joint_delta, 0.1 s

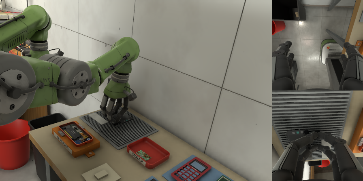R joints -24 32 30 35 143 123 -17, 575 53 768, -7 7 -100, -100 1 7, 0, tips 19 -6 146, 18 7 147, -18 5 146, -18 -5 146. L joints 17 -36 89 59 59 -146 132, 421 300 826, 0 0 -100, 0 -100 0, 126, tips 18 74 147, 18 -74 147, -18 -74 147, -18 74 147. Torso joints 620. Base. Camera 103 -520 1205, 65 65 -40, 73 -67 10

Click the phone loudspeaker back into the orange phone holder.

R500501500500500501500500t500524485i500465477m500467477r500533477 B500500500
